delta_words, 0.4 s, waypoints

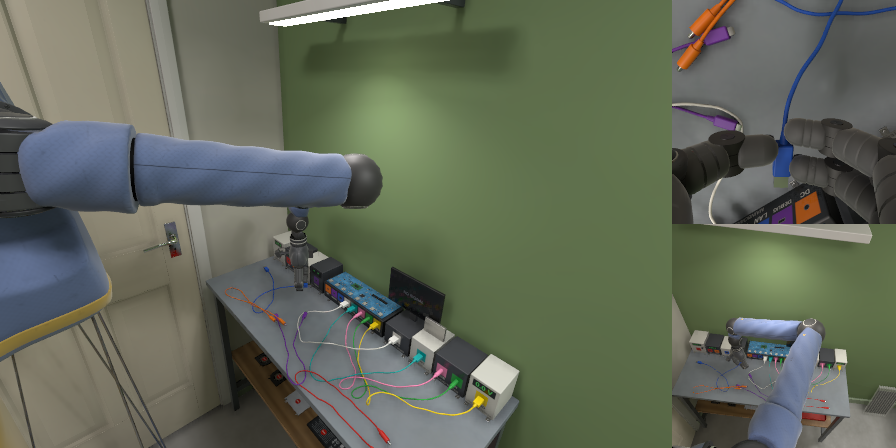R -123 729 1048, 1 100 0, -3 0 100, 6, tips 0 -16 158, 15 9 161, -15 15 160. Base. Camera 814, 1 41 91, 100 -1 0

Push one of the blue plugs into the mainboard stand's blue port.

R right 46 up 1 near 47 tipnear 1 ccw 24 tipright 2 close 6t500513493i500488493m500489495
